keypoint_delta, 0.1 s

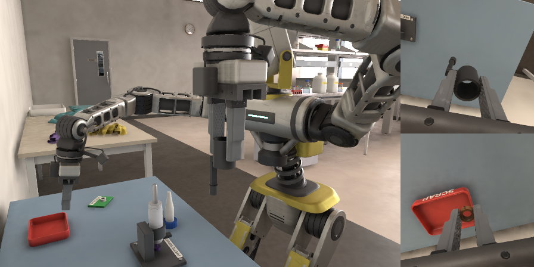R -364 344 723, -14 99 -7, 44 0 -90, 19. L 36 104 396, 0 100 0, 49 0 -87, 32. Base. Camera 1208, 0 20 98, 100 0 0

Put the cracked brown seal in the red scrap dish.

R458531515497498488487498507 L500500500493500512507500488 B500500500
